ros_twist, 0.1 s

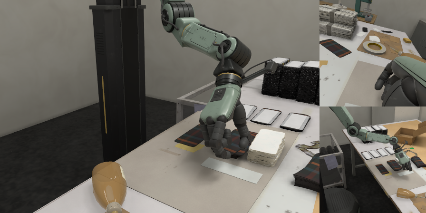R 622 -435 51, 36 -8 -93, -18 -98 1, 30, tips 22 22 130, 22 91 131, 8 53 89, -13 49 80. Camera 825 -1025 380, -54 77 -33, 82 58 0

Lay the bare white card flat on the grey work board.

twist: {linear: {x: 0.002, y: 0.000, z: -0.007}, angular: {x: 0.00, y: 0.00, z: 0.00}}
gripper: {position: 0.030}
thumb: {thumb_x: 0.000, thumb_y: 0.000, thumb_z: 0.000}
index: {index_x: 0.000, index_y: 0.000, index_z: 0.000}
middle: {middle_x: 0.000, middle_y: 0.000, middle_z: 0.000}
ring: {ring_x: 0.000, ring_y: 0.000, ring_z: 0.000}
